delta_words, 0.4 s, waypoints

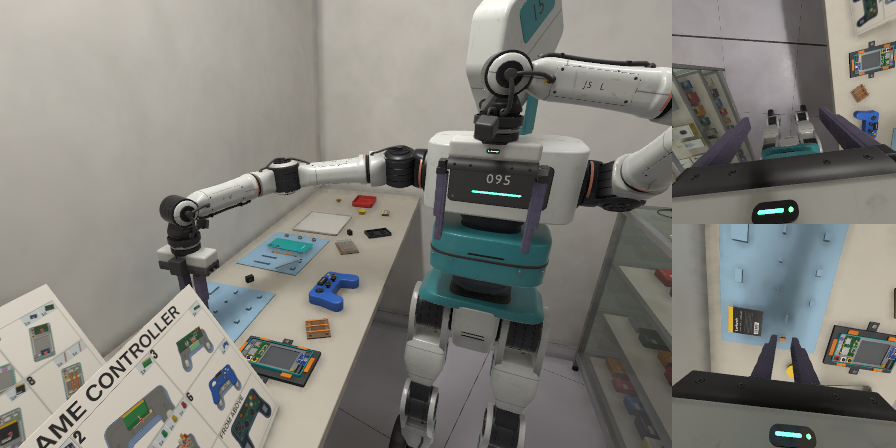R -339 530 739, 0 100 0, 95 0 -30, 26. L 243 263 570, 0 100 0, -91 0 40, 128. Base. Camera 611, 0 38 92, 100 1 0

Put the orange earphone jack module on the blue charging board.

R left 5 down 56 near 14 L right 0 B500500500
